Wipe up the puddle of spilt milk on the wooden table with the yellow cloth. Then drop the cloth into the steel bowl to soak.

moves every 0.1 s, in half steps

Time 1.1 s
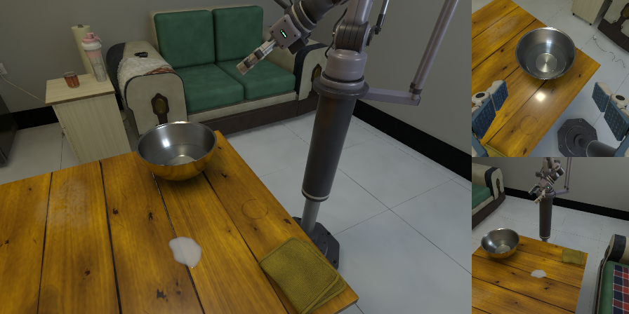C537 R505551412432567531540498592106

hold
R502506496500498498500
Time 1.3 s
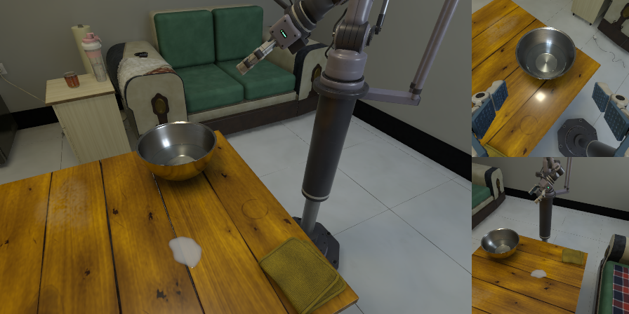C537 R505551412432567531539498592106

R507514486500496496497
R514528471500490494500
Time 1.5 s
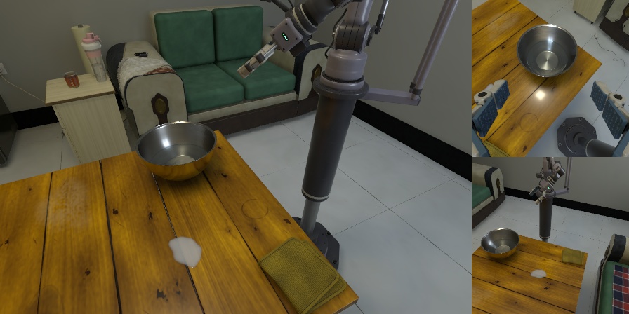C537 R506553410432568529537497593103

R521546455501484490500
R526562441501480486500
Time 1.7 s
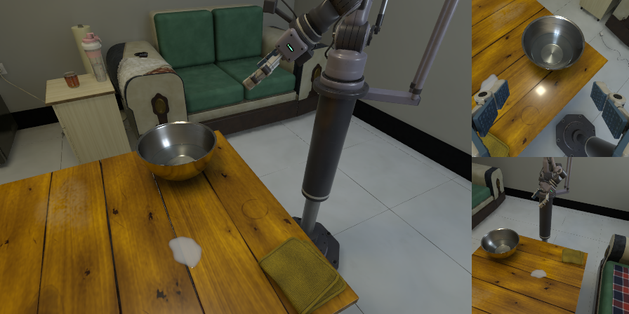C537 R509559404433570525531495595103

R530572434501478484495
R532574430499476484500
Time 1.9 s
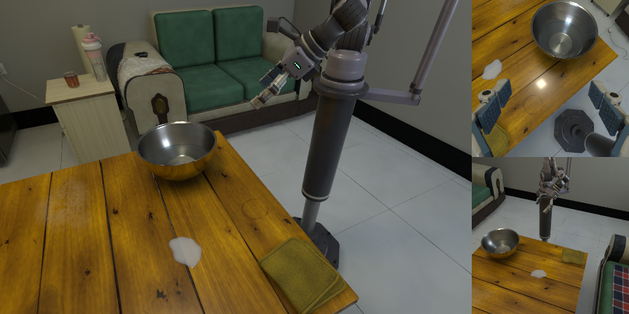C537 R511565399435573521525494597098

R532574428499474482497
R532574430499474482500
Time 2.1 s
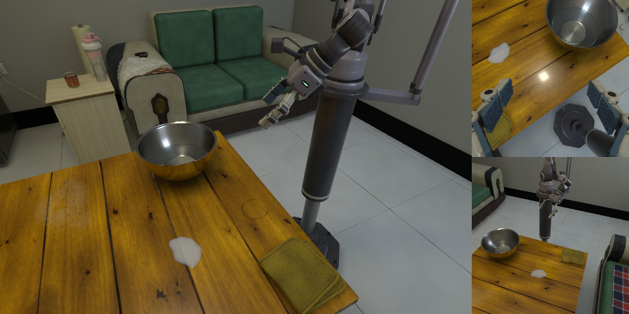C537 R515575389439578514512492599095

R532576430499476482500
R532576430501476482500
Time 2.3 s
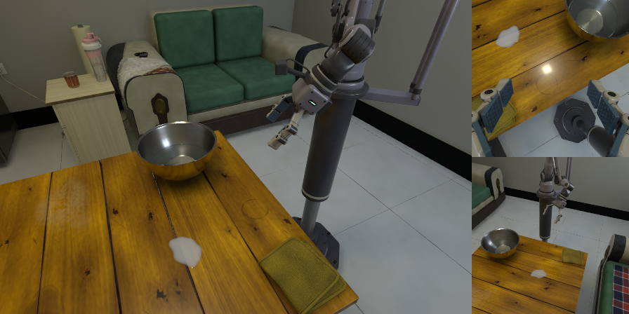C537 R519583382443581509503491600095

R532574430501474480495
R534574430499474480500
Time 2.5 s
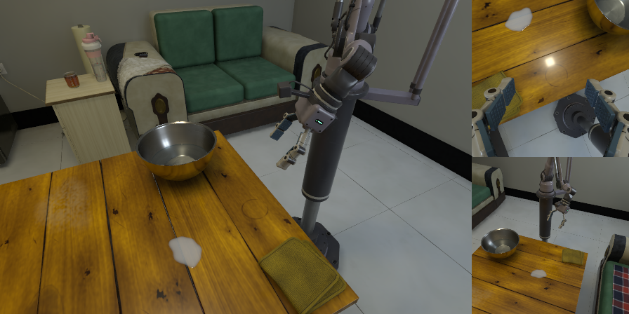C537 R522589376446584505495490599091

R534574430499476482497
R534574430499476482500
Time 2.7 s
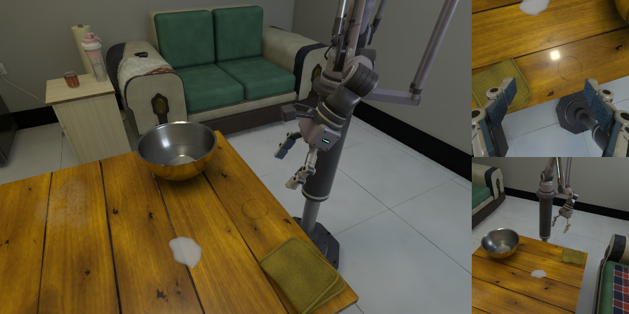C537 R526600366453588500483491598088

R532574430499476482500
R532574430501476482500
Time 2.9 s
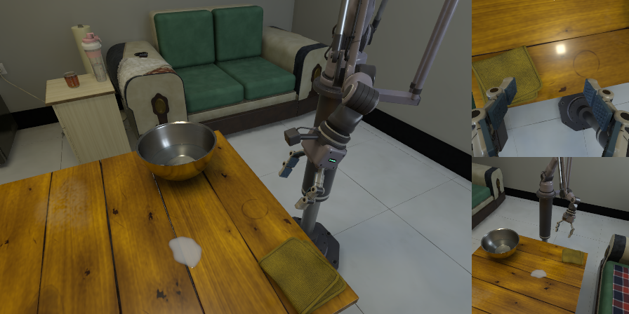C537 R529606361457590497476492597088

R532574430501474482495
R534574430499474482500
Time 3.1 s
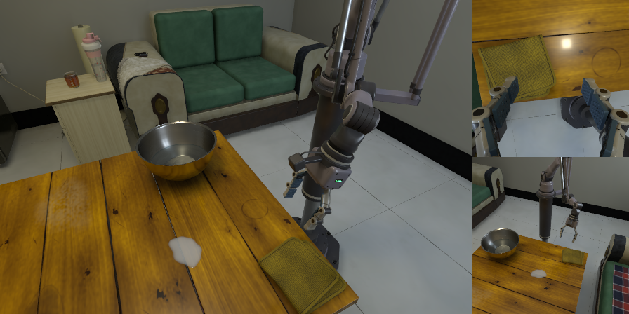C537 R533616351465594493464494593083

R534572430499476482500
R532570434501478484500
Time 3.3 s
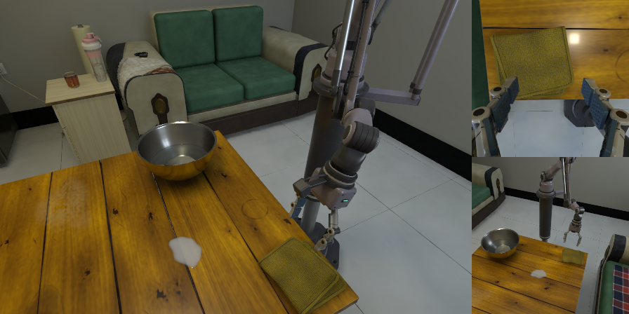C537 R537624343472596490456496590083

R528564442501478486497
R523548455499482488500
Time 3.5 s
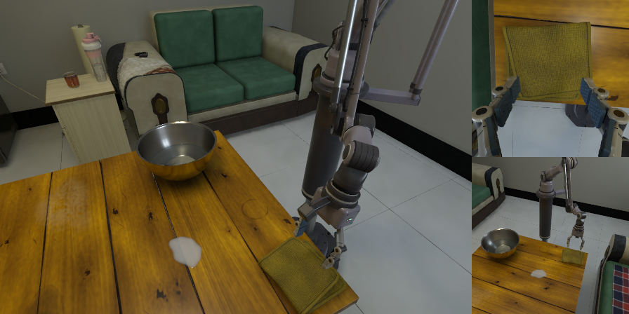C537 R540630338478597489449498586080

R514530469498490492500
R507516484500494496500
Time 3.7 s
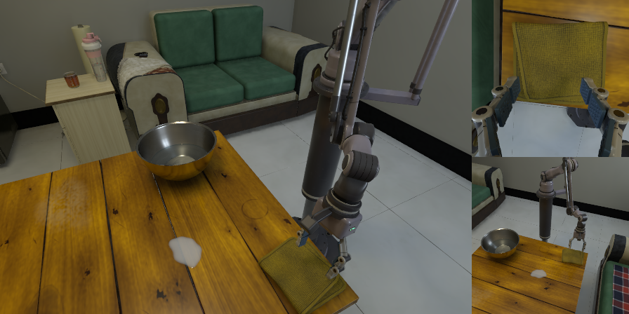C537 R541633335480597488446500584080

R504506494500498498500
hold
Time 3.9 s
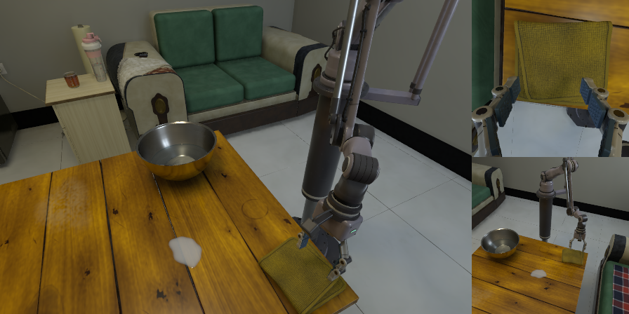C537 R542634334481597488446500584080

hold
R498500502500502500500
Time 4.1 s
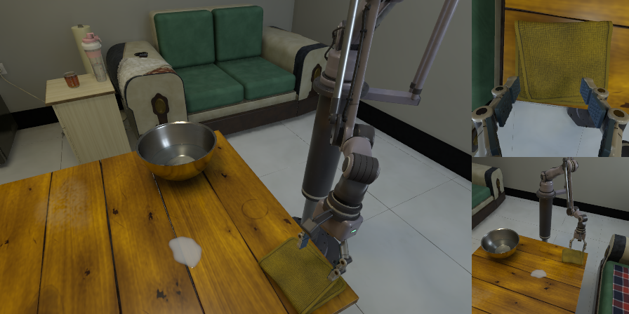C537 R542633334481597488446500584080

R490502503500510502500
R482506505498520504500
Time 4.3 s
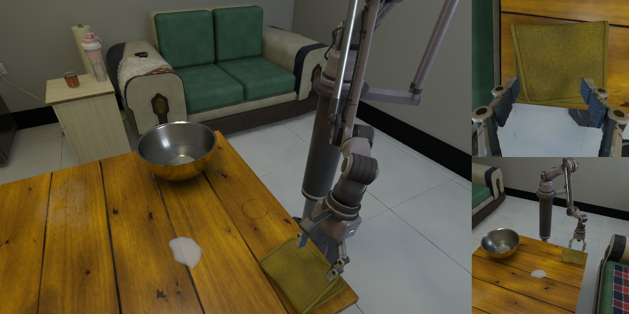C537 R540634335479597489450500587080

R478508505498526506500
R476510505498530506500
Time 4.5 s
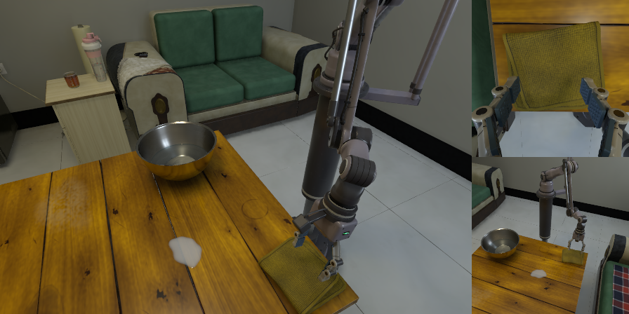C537 R538635335476597490459500591080

R478514505498530506500
R480520505498524506500
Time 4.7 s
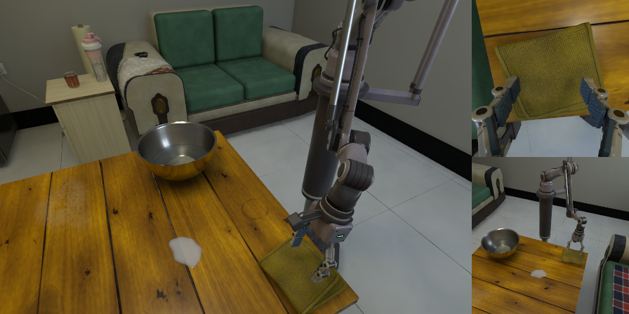C537 R536637336473596491470500595080

R488532503500514504500
R494540502
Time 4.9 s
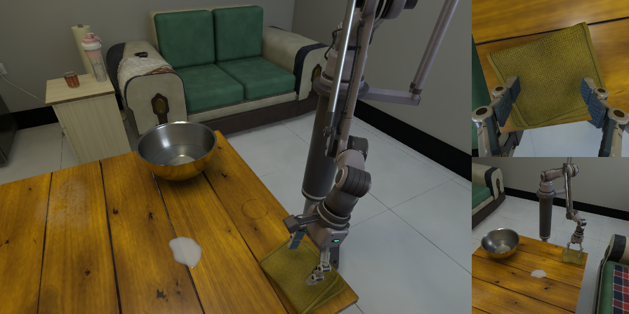C537 R534640336472596493473500596080

R500536500500500500500
R500528502
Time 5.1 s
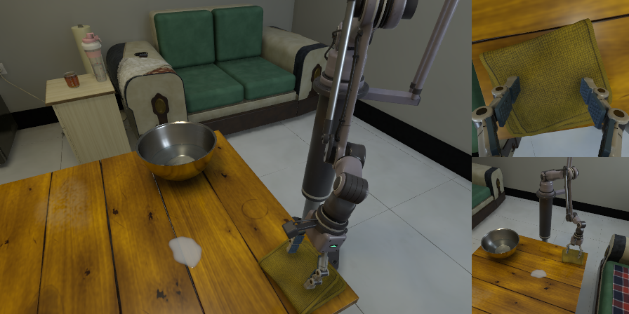C537 R534644336472596492473500596080

R500522500
R500518500500500500487
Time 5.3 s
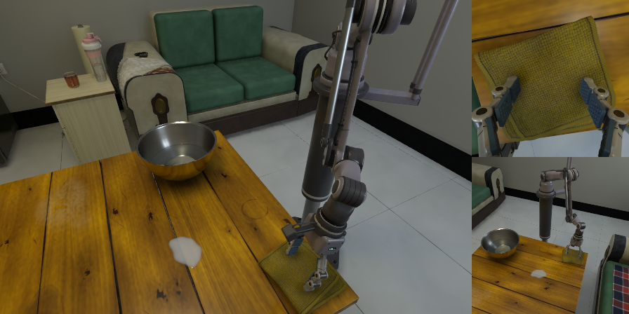C537 R534646336472596492473500596080

R502506500
R502498500500500500490
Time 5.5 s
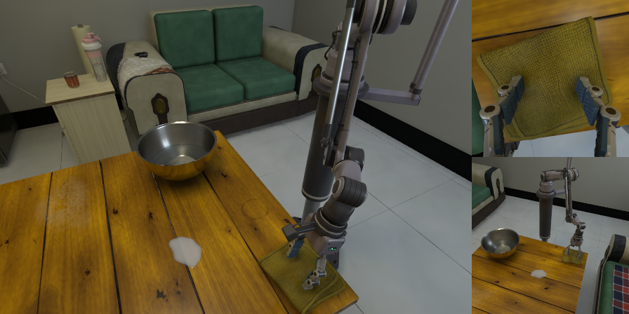C537 R534646336472596492473500596068

R502500500500500500490
R502500500500500500490
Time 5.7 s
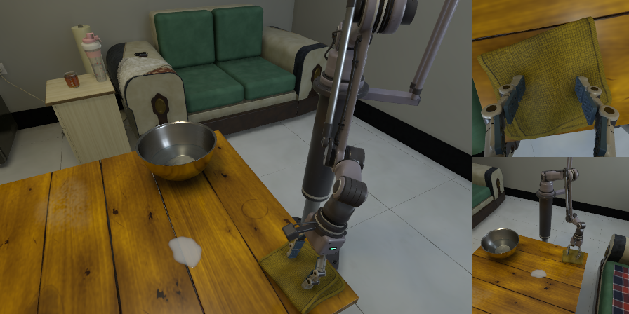C537 R534646336471596492473500596068

R504498500500500500490
R504500500500500498490
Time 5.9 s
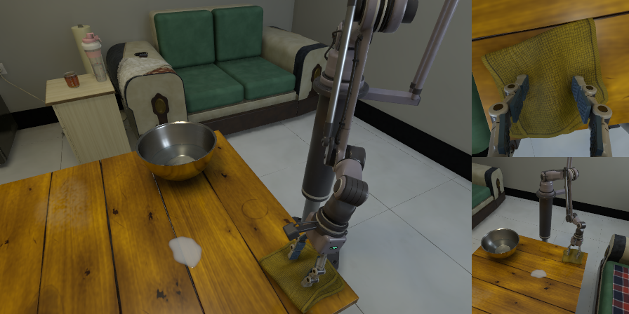C537 R535645336471596492473500596055

R504502500500500498490
R504502500500500500490
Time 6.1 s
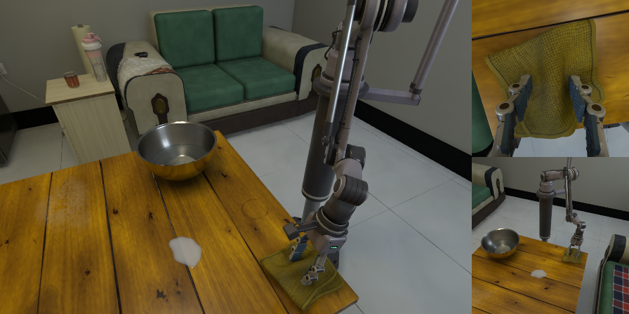C537 R535645336472596493474500596046

R504502500500500500490
R504504500500500500490
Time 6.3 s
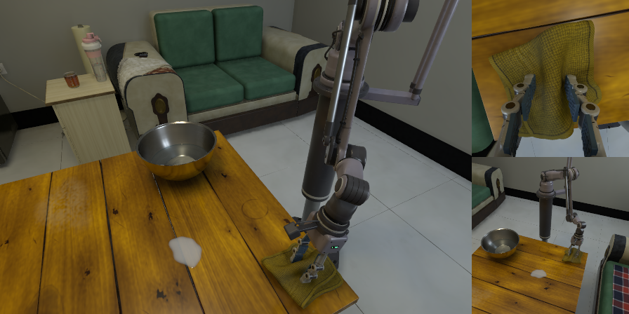C537 R535645336472596493474500596037

R504504500500500500490
R504504500500498500490
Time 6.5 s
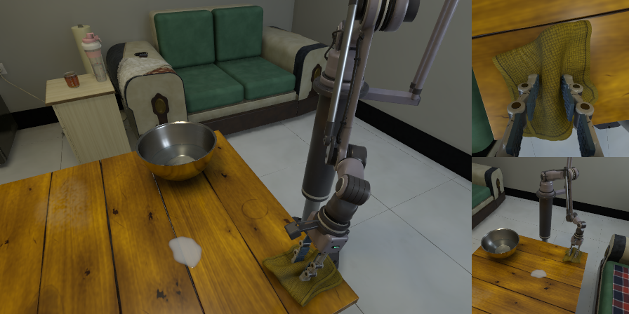C537 R536645336471596492474500596027

R504506500500498500490
R502504500500500500490
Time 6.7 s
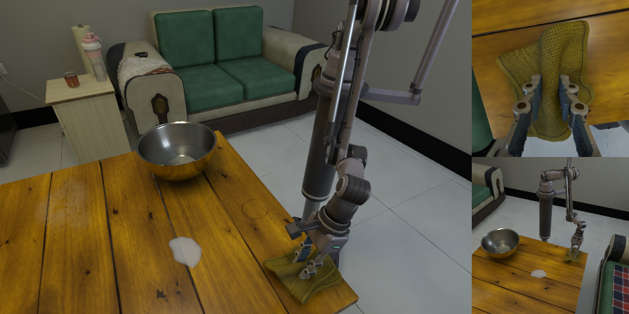C537 R536645336471595492473500596019

R502504500500500498490
R500504500500500498492
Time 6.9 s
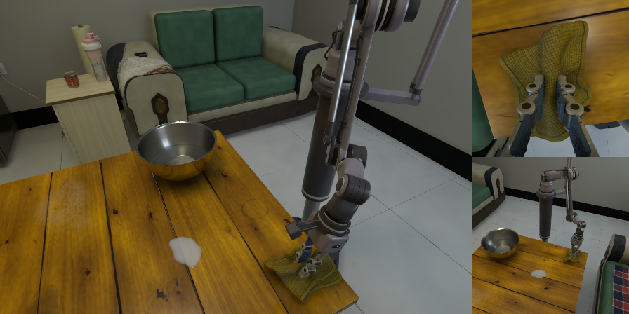C537 R536645337472596492473500596011

R500504500500500500493
R500504500500500500495
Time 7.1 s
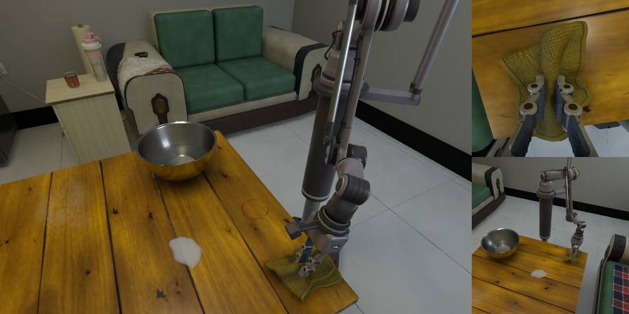C537 R536645337472596492473500596010

R500504500500500500495
R498500500500500500495
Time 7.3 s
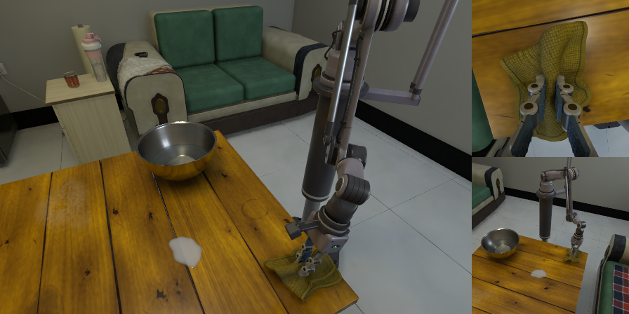C537 R536645337472596492473500596009

R494490498
R486474497
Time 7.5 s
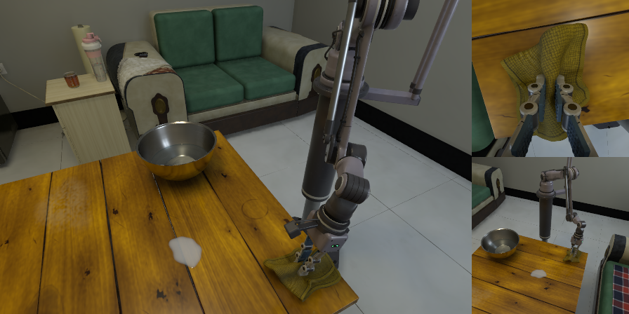C537 R535643336472596492473500596009

R478452497
R464440494500500502500
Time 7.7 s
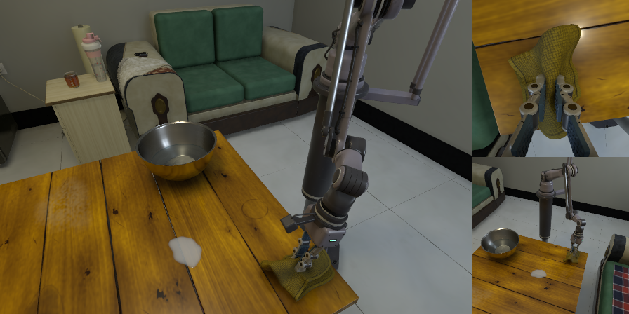C537 R532637336472596492473500596009

R449442489498500506500
R431454482495500514500
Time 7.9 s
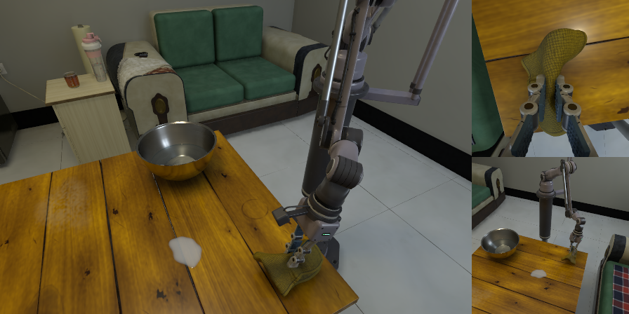C537 R526631334469595491473500596009

R415474477495500522500
R403488476492500528500
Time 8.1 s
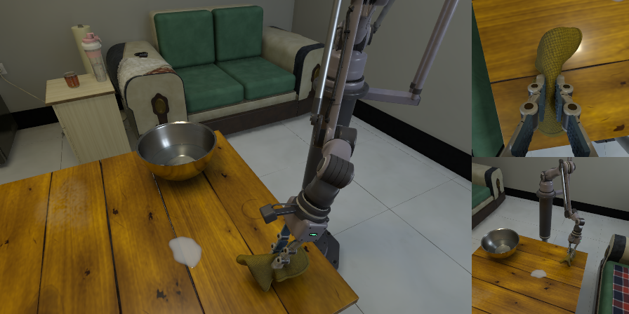C537 R516629332461592489473500596009

R397494478492500528500
R397496484492500528500
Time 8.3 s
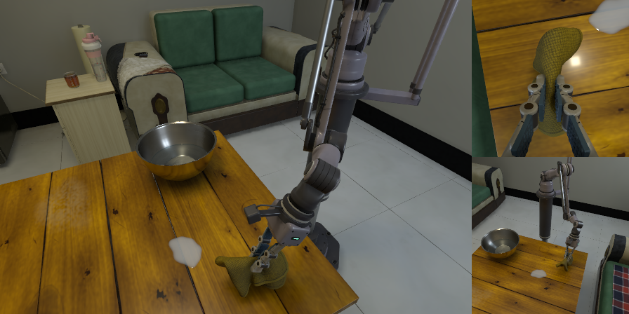C537 R505629329452587487473500596009

R397498488492500528500
R402498492492500528500
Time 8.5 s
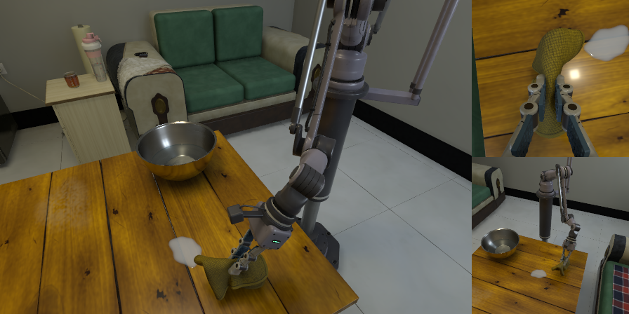C537 R494628328444581484473500596009

R412498497495500524500
R430498498495500518500
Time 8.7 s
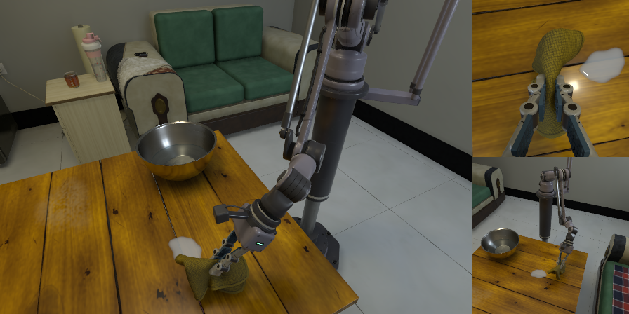C537 R485628328438576483473500596009

R450500499495500512500
R474500500498500508500
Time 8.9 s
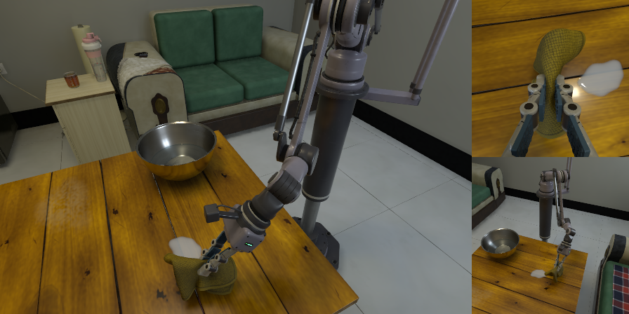C537 R481628327435574482473500596009

hold
hold
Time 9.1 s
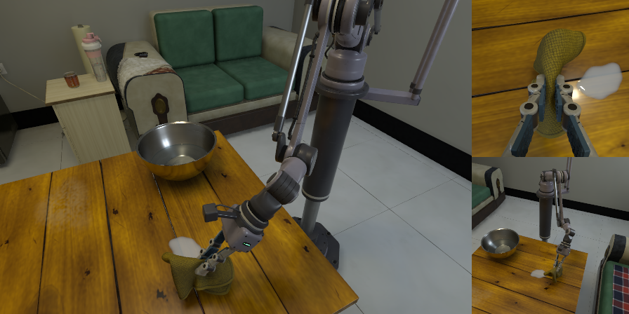C537 R480628328434573482473500596009

hold
hold
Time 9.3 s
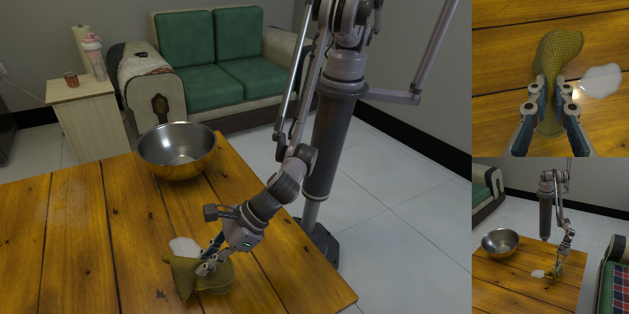C537 R480628328434573482473500596009

R500500500
hold
